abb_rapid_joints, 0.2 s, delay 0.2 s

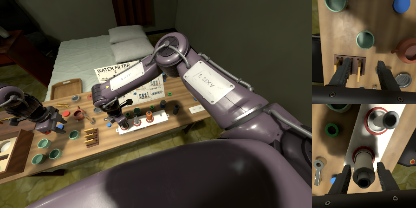R joints 95 -10 -122 78 -58 12 66, 432 92 877, 0 0 -100, -91 -41 0, 47. L joints 107 62 -126 94 -68 6 31, 476 383 931, 0 0 -100, 100 0 0, 47. Torso joints 786. Base. Camera 123 -18 1484, 51 -17 -84, -31 -95 0
T_ROB_R: MoveAbsJ [95.2,-10.5,-122.2,77.6,-58.3,11.7,65.6], vmax, fine, tool0;
T_ROB_R: g_MoveTo 46.5;
T_ROB_L: MoveAbsJ [106.7,61.6,-126.2,93.7,-68.0,6.4,30.9], vmax, fine, tool0;
T_ROB_L: g_MoveTo 47.3;
Set_torso [786.2];
Set_base [0.0,0.0,0.0];

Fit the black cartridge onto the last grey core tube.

T_ROB_R: MoveAbsJ [101.3,-4.0,-118.3,86.3,-61.5,12.9,68.1], vmax, fine, tool0;
T_ROB_R: g_MoveTo 53.5;
T_ROB_L: MoveAbsJ [106.8,61.7,-126.2,93.8,-68.2,6.3,31.0], vmax, fine, tool0;
Set_base [-0.1,0.0,0.0];
